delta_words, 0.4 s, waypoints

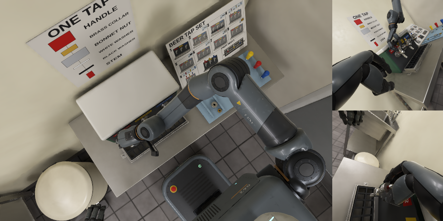R -150 1123 81, 0 100 -1, -98 0 -18, 22, tips 15 27 123, 25 66 124, 6 65 124, -13 41 59. L -258 1130 -199, 6 84 53, -6 53 -84, 22, tips 17 -27 123, 25 -66 124, 6 -66 125, -14 -66 121. Base. Camera 2107, 0 98 19, 100 0 0

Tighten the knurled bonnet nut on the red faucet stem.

R left 3 up 1 away 1 cw 52 close 15t503520494i499491497m500492497r500502497 L left 1 near 1 open 1t500501500i500500500m500500500r500500500 B500500500
